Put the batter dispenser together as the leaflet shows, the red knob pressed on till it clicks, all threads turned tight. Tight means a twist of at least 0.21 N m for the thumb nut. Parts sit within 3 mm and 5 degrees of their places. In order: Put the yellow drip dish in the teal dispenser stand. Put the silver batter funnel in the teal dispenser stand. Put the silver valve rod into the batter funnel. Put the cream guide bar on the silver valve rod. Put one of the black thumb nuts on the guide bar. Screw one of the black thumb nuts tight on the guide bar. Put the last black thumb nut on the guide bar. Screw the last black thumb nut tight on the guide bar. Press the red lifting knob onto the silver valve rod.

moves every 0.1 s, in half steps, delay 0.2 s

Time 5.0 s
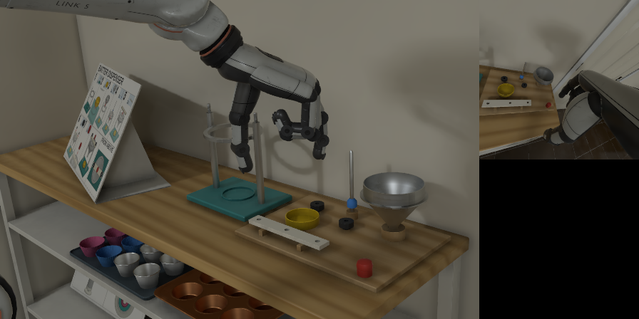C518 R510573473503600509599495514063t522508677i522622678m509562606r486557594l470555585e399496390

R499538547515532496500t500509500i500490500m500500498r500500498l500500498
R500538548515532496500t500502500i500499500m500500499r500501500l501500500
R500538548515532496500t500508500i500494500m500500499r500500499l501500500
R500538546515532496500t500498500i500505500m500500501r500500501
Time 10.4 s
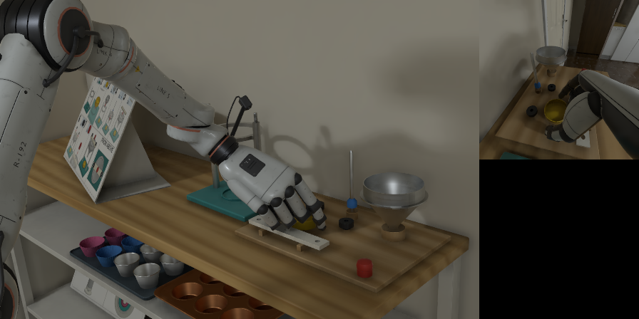C518 R520624526541586531560500420056t522514677i522620678m509562605r486557594l470555584e433516450

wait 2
R500496497t499502500i500498500
R501496494t499505500i500496500
Rt500505500i500496500
Rt500505500i500495500
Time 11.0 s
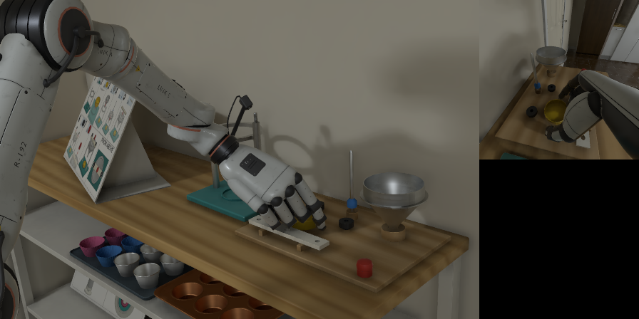C518 R520623525541586531560500420053t521515677i521618678m509562605r486557594l470555584e433516450

Rt500504500i500495500
Rt500504500i500495500
Rt500504500i500495500
Rt500504500i500494500
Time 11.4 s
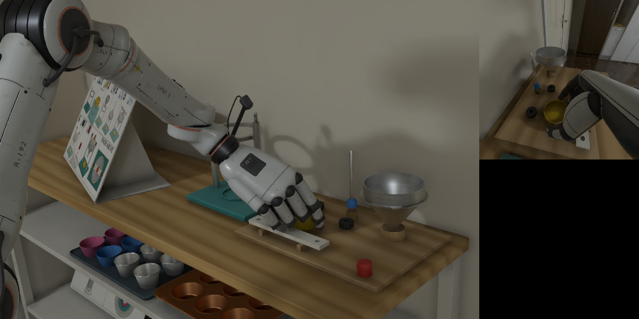C518 R520623525541586531560500420045t521521677i521612678m509562605r486557594l470555584e433516450

Rt500504500i500494500
Rt500503500i500496500
Rt501508499i501493499m500500496r500501497l500501497
Rt501513498i502488498r500500496l501500496
Rm500500495r500500496l501501496
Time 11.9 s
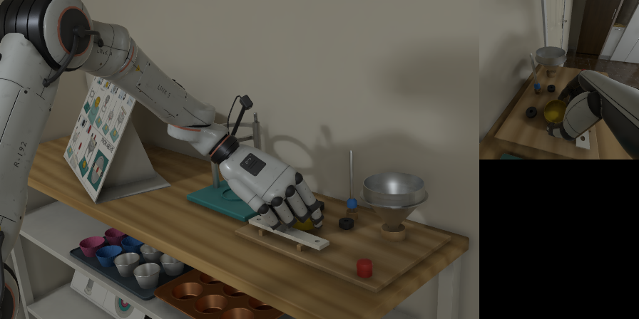C518 R520623525541586531560500420041t521523677i521608678m509562604r486557593l470556583e433516450

Rt500514498i501486498m500500495r500500496l501501496
Rr500500496
R499496498m500500496r500501496l500501497
R499488498t501514498m500500496r500501496l500501497
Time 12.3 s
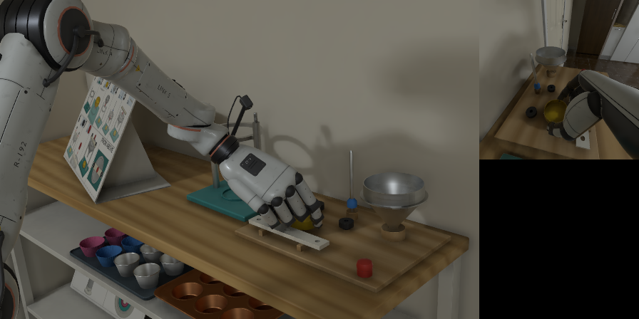C518 R520623525541586531560500420040t521524676i521607678m509562598r486557587l470557578e433516450

R499478498
R496464498m500500496r499501496l500501497
R489450499m500501496l500501497
R468452502503498498500
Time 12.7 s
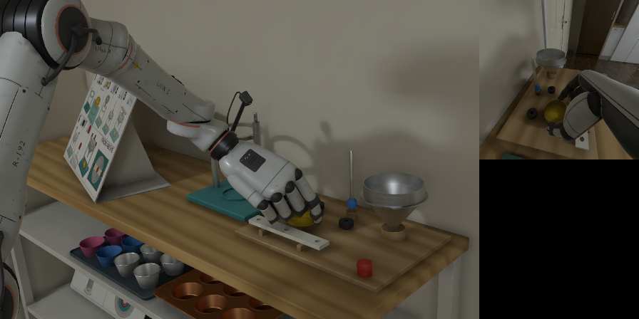C518 R520619525541586531560500420040t521524676i521608678m509562593r486558583l470558575e432514449

R445468505505498496500m500502498r500502498
R421486509503498495500
R404494515505496493500
R399500514505496493500
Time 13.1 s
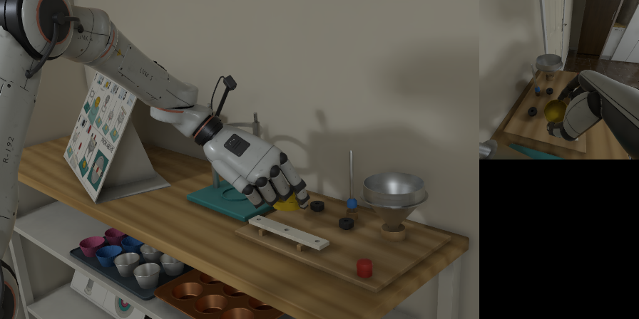C518 R509612527543584533561500421041t521524676i521608678m509564589r486560580l469559573e426510445

R397500512505496493500
R399502514505494493500
R397500515506494495500
R399502514506496495500
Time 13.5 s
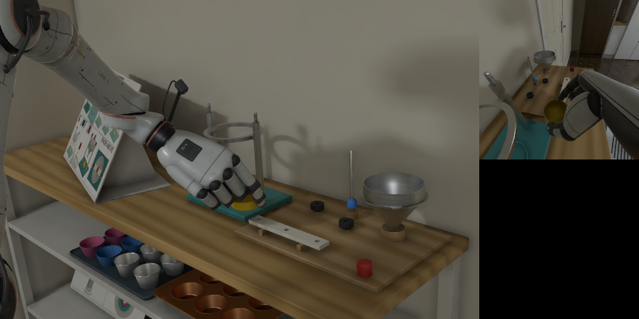C518 R487612530547580538564500423041t521524676i521608678m509564589r486560580l469559572e417508443

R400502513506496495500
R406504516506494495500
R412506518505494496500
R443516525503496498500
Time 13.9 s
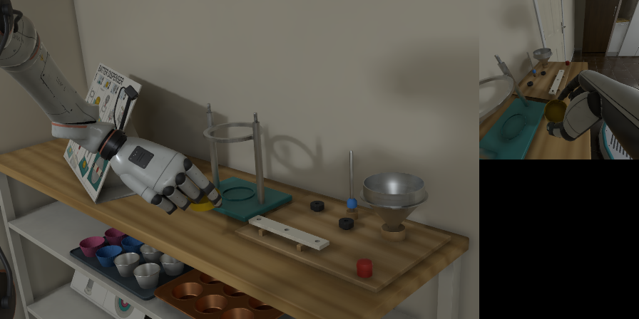C518 R466612534549575544566500425041t521524676i521608678m509564589r486560580l469559572e409508444

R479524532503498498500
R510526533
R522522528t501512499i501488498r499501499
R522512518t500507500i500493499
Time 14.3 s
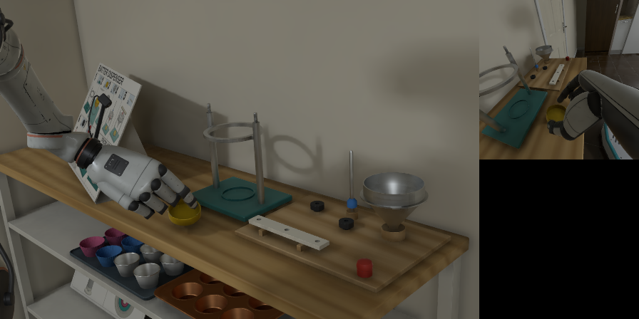C518 R459617541550573546567500426023t522535675i522595676m509564589r486560580l469559572e406512450

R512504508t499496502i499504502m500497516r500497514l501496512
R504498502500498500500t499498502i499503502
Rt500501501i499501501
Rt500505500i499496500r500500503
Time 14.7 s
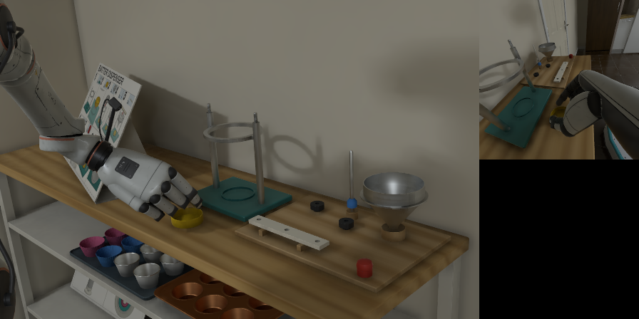C518 R462619544550574546567500426019t521537676i522595677m509561599r486558588l470556579e407514453

Rt500498500i500502500m500501501
Rt500490500i500509500
Rt500485500i500514500
Rt500483500i499517500
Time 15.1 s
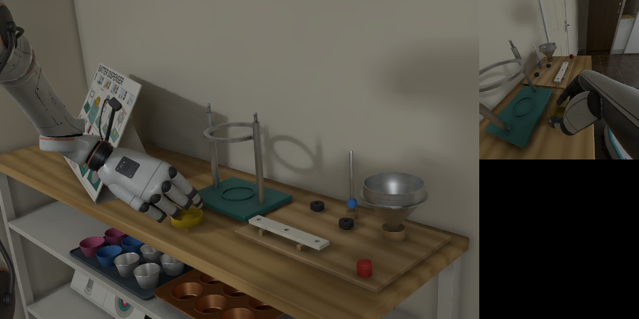C518 R462619544550574546568500427019t521538677i522595678m509562605r486557594l470555584e407514453

hold
Ri500506500
hold
hold
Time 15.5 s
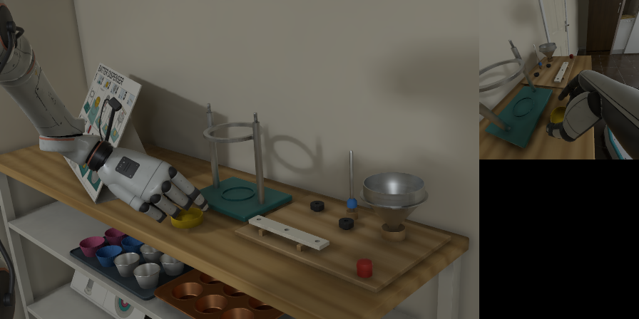C518 R462619544550574546568500427047t521520677i521613678m509562605r486557594l470555584e407514453

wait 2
R494492492497500502500t500497500i500503500
R485482484493502508500t500495500i500505500
R476472476492502512500t500495500
R469472471488502514500
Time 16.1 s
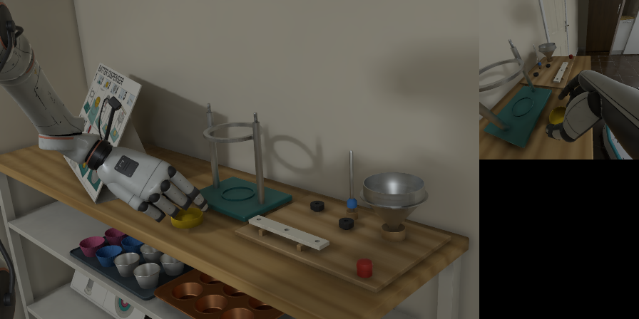C518 R461617542548576544567500426052t521516677i521617678m509562605r486557594l470555584e407512451

R472482474490502510500i500501500
R478492479495502507500
R489500486497500502500
R495502491498500501500
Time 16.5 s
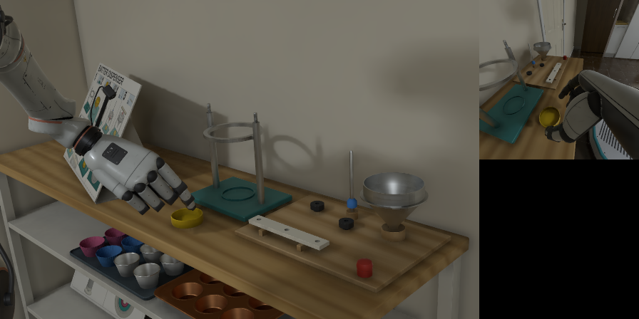C518 R455614537543582538567500425056t521513677i521619678m509562605r486557594l470555584e406509446

hold
R499500498
hold
hold
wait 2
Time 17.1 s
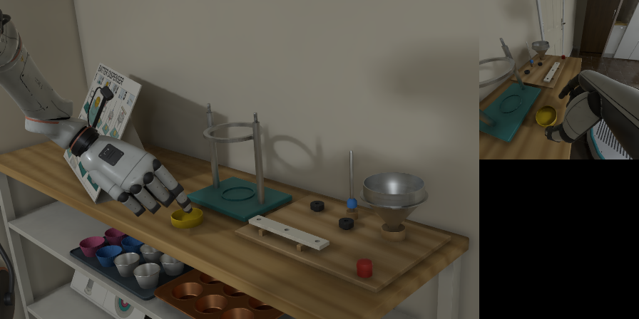C518 R454614536542582538567500425056t521513677i521619678m509562605r486557594l470555584e406509446

hold
R502500499
hold
hold
R500498497
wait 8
R504506502
R509514505
R517524512
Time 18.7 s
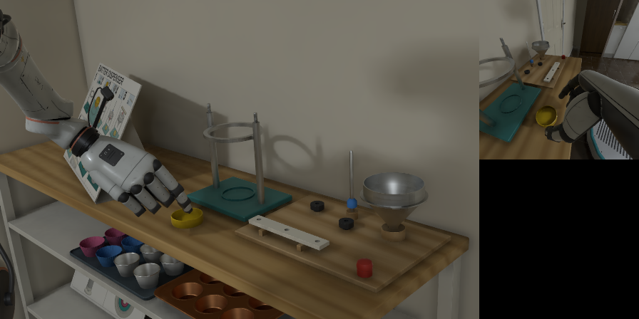C518 R454615536542582538567500425056t521513677i521619678m509562605r486557594l470555584e406509446

R524530517
R525532519
R521526517
R513516510
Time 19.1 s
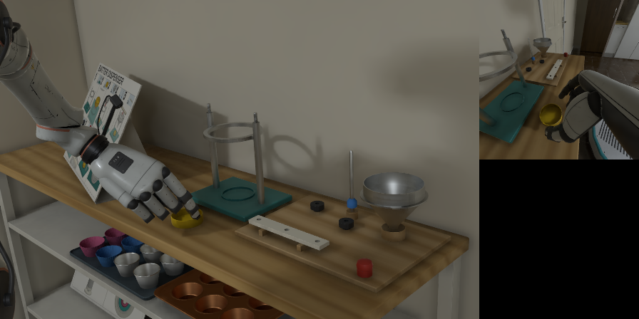C518 R459621540542582537566500425056t521513677i521619678m509562605r486557594l470555584e408513452

R509508505
hold
hold
hold
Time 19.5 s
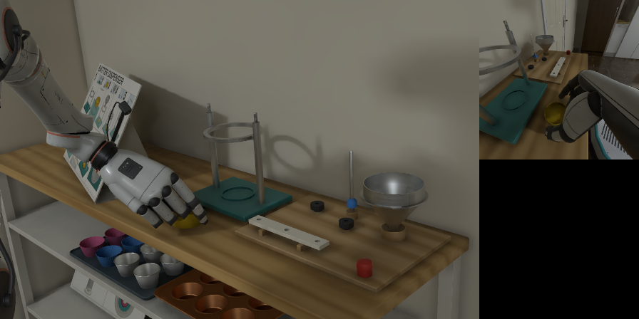C518 R461624542542582538566500425056t521513677i521619678m509562605r486557594l470555584e408515454

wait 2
R499502498
R500506497
R500508497
R500508497
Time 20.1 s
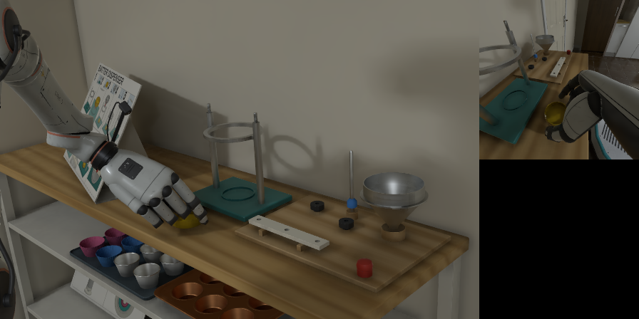C518 R461624542542582538567500425056t521513677i521619678m509562605r486557594l470555584e408515455

hold
hold
hold
Rt500505500i500495500
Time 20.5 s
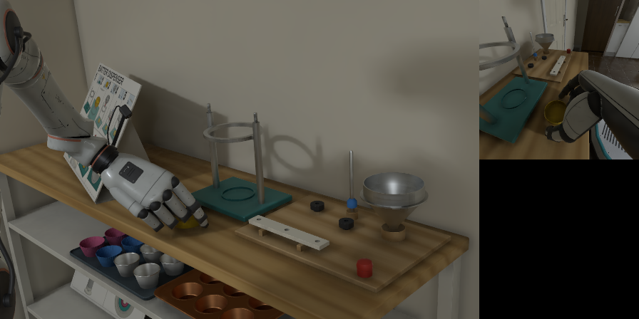C518 R461626542542582538567500425056t521513677i521619678m509562605r486557594l470555584e408516455

hold
Rt500505500i500495500
Rt500504500i500495500
Rt500504500i500495500
Rt500504500i500495500
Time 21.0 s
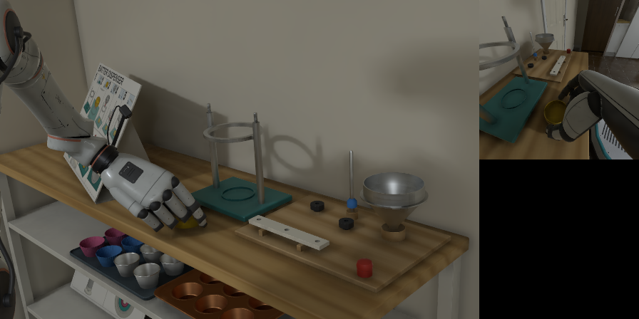C518 R461626542542582538567500425048t521518677i521614678m509562605r486557594l470555584e408516455

Rt500504500i500495500
Rt500504500i500495500
Ri500496500m500500499
Rt500508499i501492499m500500496r500501496l501501497
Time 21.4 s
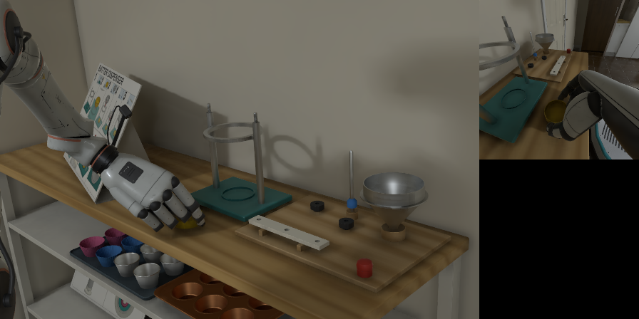C518 R461626542542582538567500425042t521522677i521608678m509562605r486557594l470555584e408516455

Rt500513498i501488498m500499495r500500496l501501496
Rm500500495r500500496
Rt501514498i501486498m500500495r500500496l501501496
Rm500500496r500500496
Rm500500496r500501496l500501497
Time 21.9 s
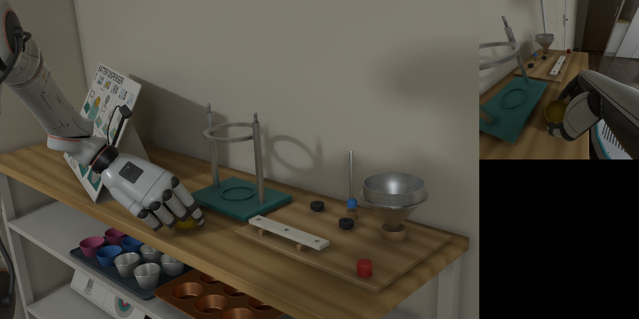C518 R461626542542582538567500425040t521523676i521607678m509562598r486557588l470556580e408516455

Rm500500496r500501496l500501497
Rm500500496r500501496l500501497
R502494499m500500496r500501496l500501497
R502488499
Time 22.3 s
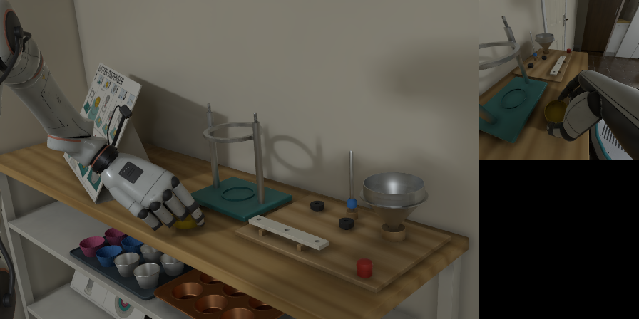C518 R461626542542582538567500425040t521523676i521607678m509562593r486558583l470558575e408516455

R500480497502500499500m500502498r499502498l500501498
R500474497505500496500
R502472499508500491500
R504478502510500487500
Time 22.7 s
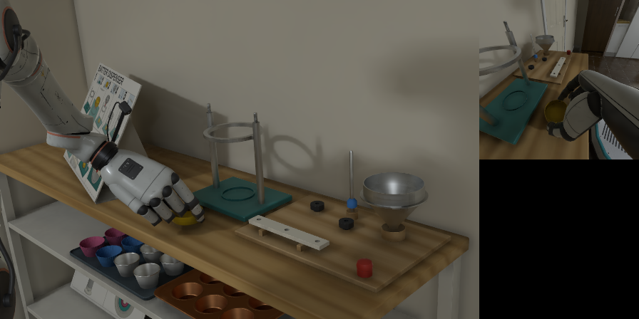C518 R461622542543581539567500425041t521523676i521607678m509563590r486560580l469559573e408514453

R508486504510500487500
R514492504508500491500
R512496503506500495500
R510498503503500498500
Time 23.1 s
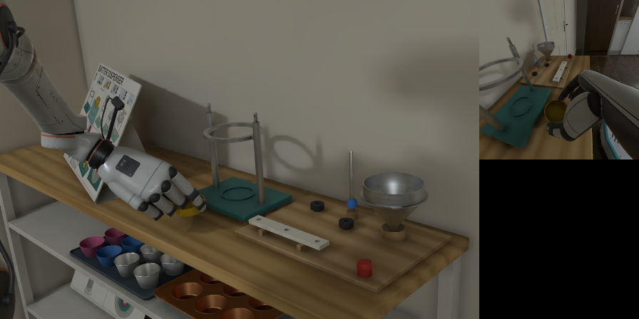C518 R463619543549575544567500426041t521523676i521607678m509564590r486560580l469559573e408514453

R506498501
hold
hold
hold
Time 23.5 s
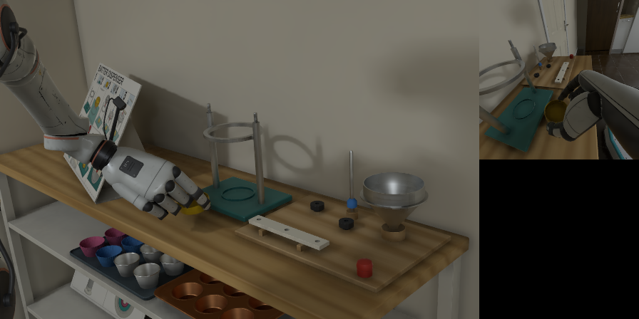C518 R465619544550574545567500426041t521523676i521607678m509564590r486560580l469559573e408514453

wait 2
R509498505
R520498515
R535496528
R545494538
R552496543
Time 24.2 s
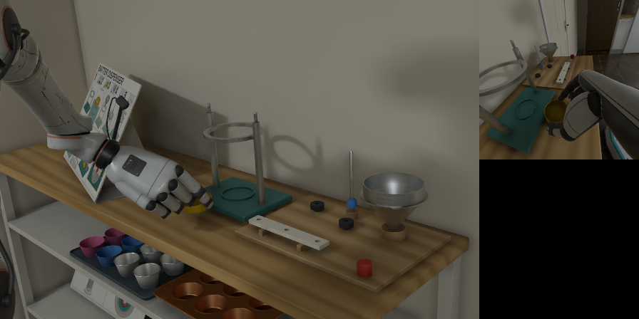C518 R467619546550574545567500426041t521523676i521607678m509564590r486560580l469559573e410516455

R554498546
R554498546
R550498544
R541498536
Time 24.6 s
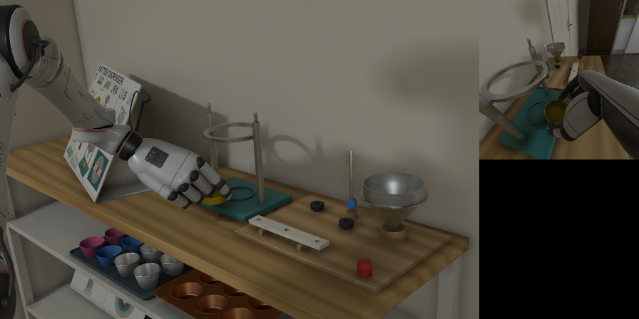C518 R479618557550574545567500425041t521523676i521607678m509564590r486560580l469559573e415522462

R532498528
R520498515
R508498507
R501496502
